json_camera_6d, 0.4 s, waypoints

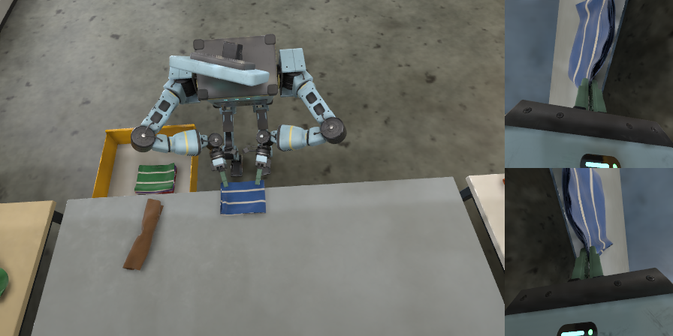R -123 77 1294, 28 96 -4, -2 -4 -100, 4. L 24 66 1289, -18 98 -4, 4 4 100, 4. Base. Camera 2000, -5 -45 -89
{"right": {"position": [-0.123, 0.077, 1.294], "rotation": [0.960, -0.278, -0.011, -0.023, -0.039, -0.999], "gripper": 0.004}, "left": {"position": [0.024, 0.066, 1.289], "rotation": [-0.983, -0.181, 0.044, 0.037, 0.045, 0.998], "gripper": 0.004}, "base": [0.000, 0.000, 0.000]}

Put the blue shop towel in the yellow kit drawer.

{"right": {"position": [-0.123, 0.076, 1.287], "rotation": [0.960, -0.278, -0.015, -0.021, -0.018, -1.000], "gripper": 0.004}, "left": {"position": [0.023, 0.066, 1.282], "rotation": [-0.983, -0.180, 0.040, 0.037, 0.020, 0.999], "gripper": 0.002}, "base": [0.000, 0.000, 0.000]}
